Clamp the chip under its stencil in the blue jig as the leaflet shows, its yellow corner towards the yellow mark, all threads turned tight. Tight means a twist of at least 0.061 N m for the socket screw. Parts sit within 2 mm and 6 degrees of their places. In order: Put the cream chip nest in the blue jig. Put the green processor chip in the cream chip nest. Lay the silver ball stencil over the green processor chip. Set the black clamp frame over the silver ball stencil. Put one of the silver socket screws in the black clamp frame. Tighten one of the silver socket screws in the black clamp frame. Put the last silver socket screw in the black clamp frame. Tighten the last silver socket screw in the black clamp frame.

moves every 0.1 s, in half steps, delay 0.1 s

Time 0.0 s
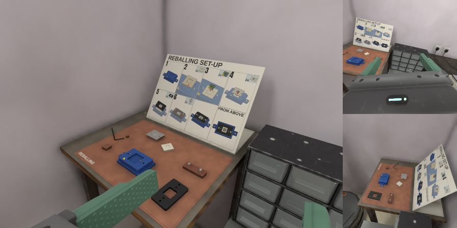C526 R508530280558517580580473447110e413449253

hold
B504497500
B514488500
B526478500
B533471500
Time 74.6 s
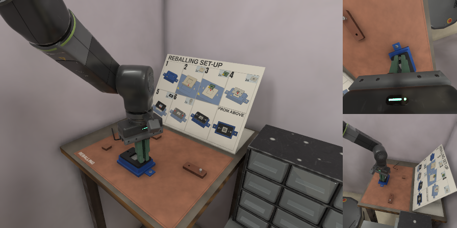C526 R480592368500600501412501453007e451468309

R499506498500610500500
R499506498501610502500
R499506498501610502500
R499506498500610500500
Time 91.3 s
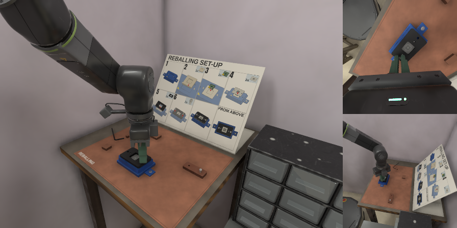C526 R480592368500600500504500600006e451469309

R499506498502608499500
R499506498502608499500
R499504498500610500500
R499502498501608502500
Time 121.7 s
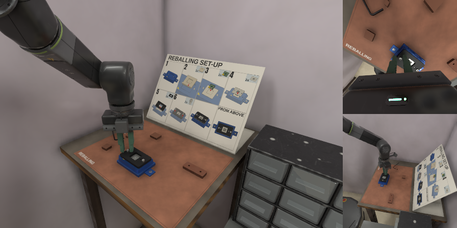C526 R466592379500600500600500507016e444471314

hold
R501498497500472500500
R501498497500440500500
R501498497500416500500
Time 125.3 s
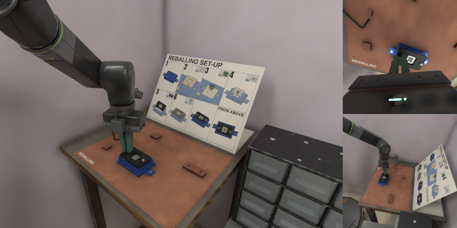C526 R467592379500600500596500472007e444471314

R499500498500552500500
R499500498502580499500
R499500498502600499500
R499502498500608500500
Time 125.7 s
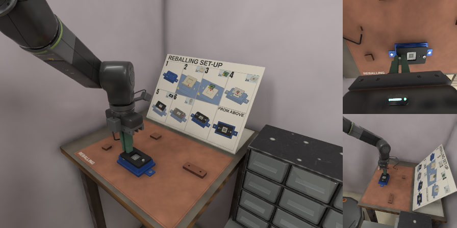C526 R467592379501600500573500431007e444471314

R499502498501610502500
R499504498500610500500
R499506498500610500500
R499506498500610500500
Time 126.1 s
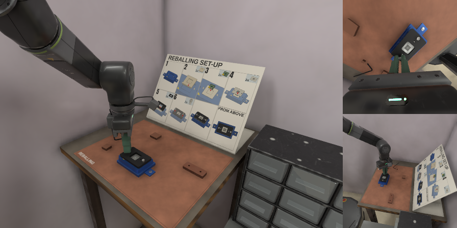C526 R467592379500600500498500400007e444471314

R499506498500610500500
R499506498500610500500
R499506498501610502500
R499506498501610502500
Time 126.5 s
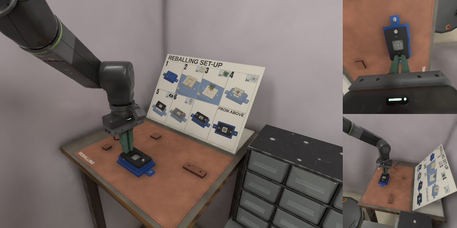C526 R467592379501600500424500434007e444471314

R499506498500610500500
R499506498500610500500
R499506498500610500500
R499506498500610500500
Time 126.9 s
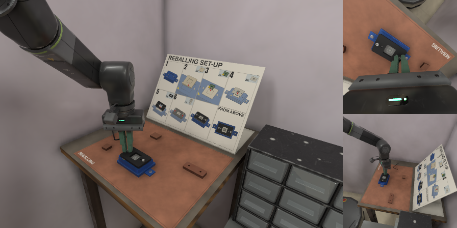C526 R467592379500600500401500512007e444471314

R499506498501610502500
R499506498501610502500
R499506498500610500500
R499506498500610500500
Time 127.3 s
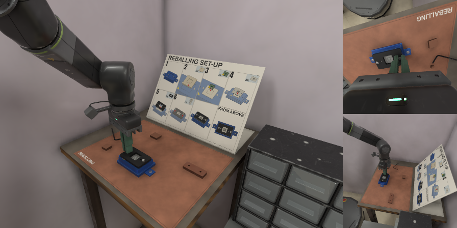C526 R467592379500600500443500582007e444471314

R499506498500610500500
R499506498500610500500
R499506498500610500500
R499506498500610500500
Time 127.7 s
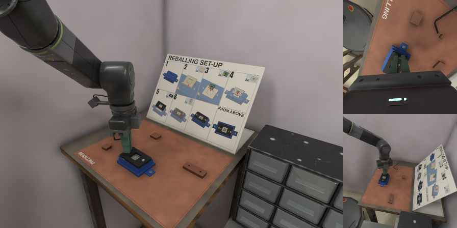C526 R467592379500600500522500597007e444471314

R499506498501610502500
R499504498503610501500
R499502498500608500500
R499500498500594500500
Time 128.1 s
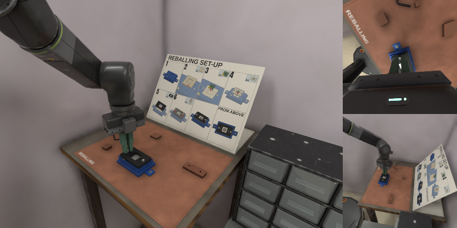C526 R467592379500600500587500549007e444471314

R499500498500572500510
R499498498500540500509
R499498498500514500500
hold
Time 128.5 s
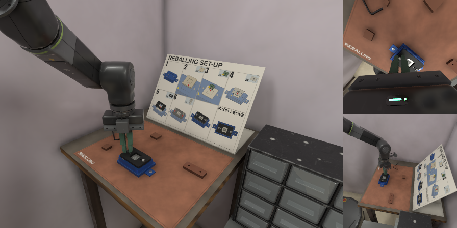C526 R467592379500600500600500507007e444471314

hold
hold
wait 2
R499500498500472500500
R499500498500440500500
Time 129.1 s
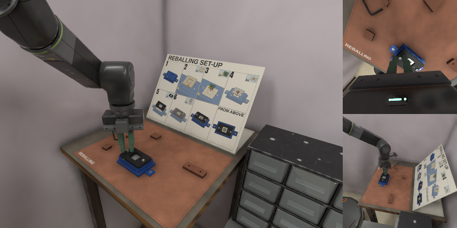C526 R467592379500600500600500507016e444471314

R499498498501414502500
R501498497501398502500
R501498497500392500500
R501498497500392500500
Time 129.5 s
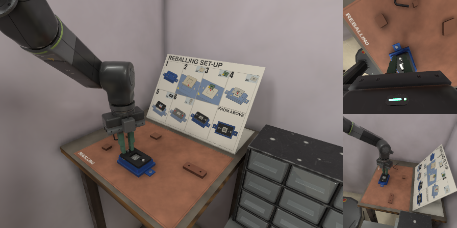C526 R466592379500600500578500562016e444471314

R499498498500392500500
R500498500500390500500
R499500498501390502500
R501500497501390502500
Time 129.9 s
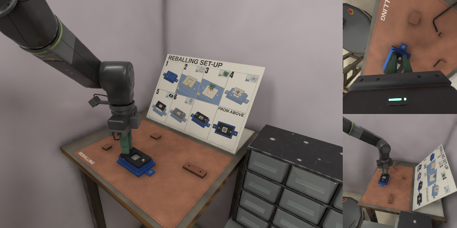C526 R466592379500600500506500600016e444471314

R501498497500390500500
R501498497500392500500
R499498498500392500500
R501498497500390500500
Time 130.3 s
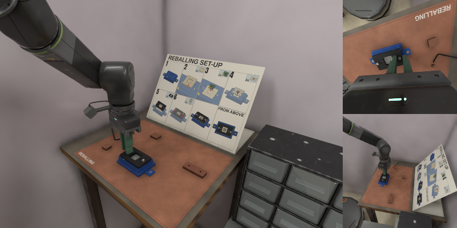C526 R466592379500600500430500572016e444471314

R501498497500390500500
R501498497500390500500
R499498498500390500500
R499498498500392500500
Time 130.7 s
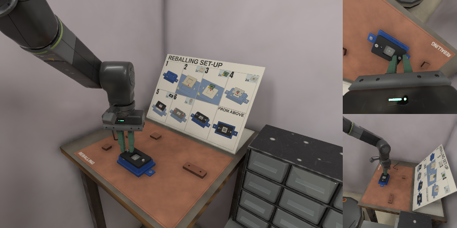C526 R467592379500600500400500496016e444471314

R499500498500392500500
R501500497500390500500
R501498497500390500500
R502498499501392502500
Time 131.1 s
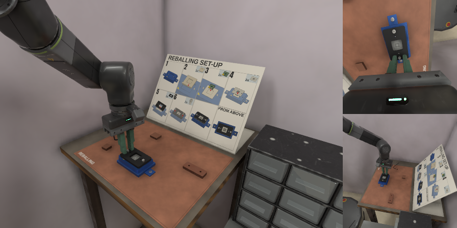C526 R466592379500600500436500423016e444471314

R500498500501392502500
R499498498500390500500
R499498498500390500500
R501498497500390500500
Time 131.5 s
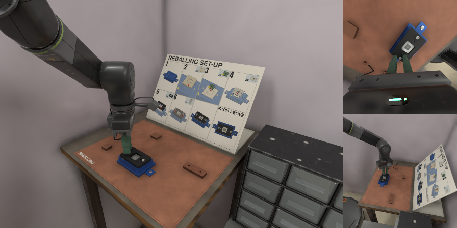C526 R467592379500600500514500401016e444471314

R501500497502390499500
R501498497501394502500
R499498498500410500500
R499498498500430500484
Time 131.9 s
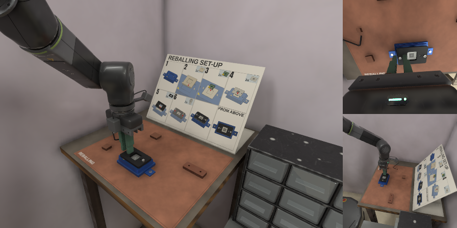C526 R467592379500600500583500444016e444471314

R499498498500460500500
R501498497500490500500
hold
R498500497501508502500
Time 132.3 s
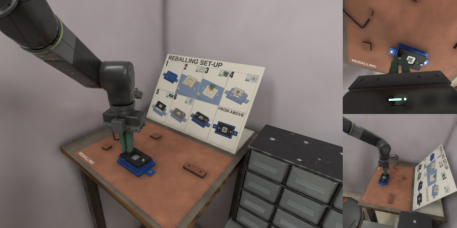C526 R467592379500600500596500474007e444471314

R499500498501530502500
R498500497500554500500
R499500498500580500500
R499500498500600500500
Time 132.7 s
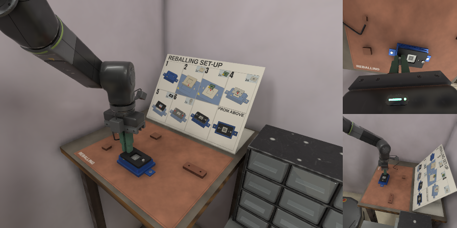C526 R467592379500600500588500453006e444471314

R499500498500610500500
R499502498500610500500
R499504498500610500500
R499506498500610500500
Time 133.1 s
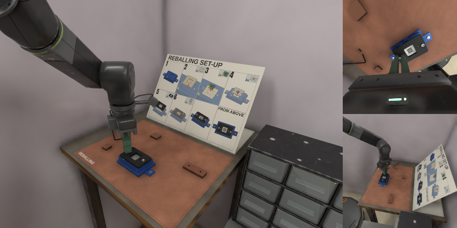C526 R467592379500600500529500404006e444471314

R499506498500610500500
R499506498500610500500
R499506498500610500500
R499506498500610500500
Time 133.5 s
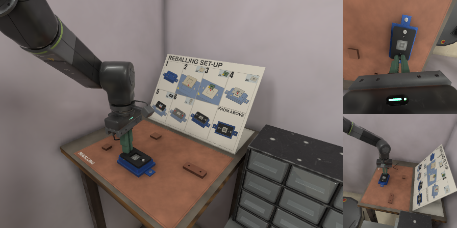C526 R467592379500600500448500415006e444471314

R499506498500610500500
R499506498500608500500
R499506498500608500500
R499506498501610502500
